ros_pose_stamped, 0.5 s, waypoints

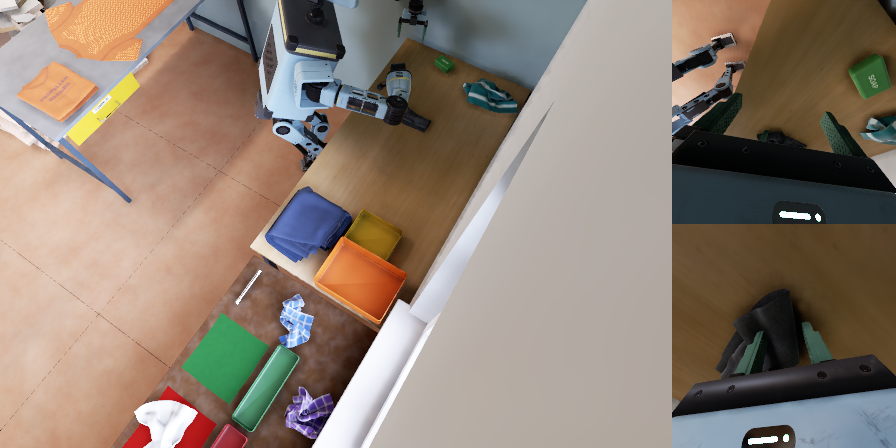R 450 -144 24, 3 -20 -98, -16 97 -20, 49. L 574 149 180, -9 -23 -97, 93 -38 0, 110. Base. Camera -30 -1452 1725, 4 39 -92, 99 -17 -3
right_pose: {position: {x: 0.4496, y: -0.1441, z: 0.0238}, orientation: {x: -0.082, y: 0.991, z: -0.102, w: 0.005}}
right_gripper: {position: 0.0494}
left_pose: {position: {x: 0.5737, y: 0.1491, z: 0.1805}, orientation: {x: 0.824, y: 0.553, z: -0.102, w: 0.069}}
left_gripper: {position: 0.1100}
base: {forward: 0.0000, left: 0.0000, turn_left: 0.000}

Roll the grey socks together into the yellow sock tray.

right_pose: {position: {x: 0.4498, y: -0.1442, z: 0.0200}, orientation: {x: -0.083, y: 0.991, z: -0.101, w: 0.005}}
left_pose: {position: {x: 0.5738, y: 0.1493, z: 0.1804}, orientation: {x: 0.824, y: 0.553, z: -0.102, w: 0.069}}
base: {forward: 0.0003, left: 0.0003, turn_left: 0.000}
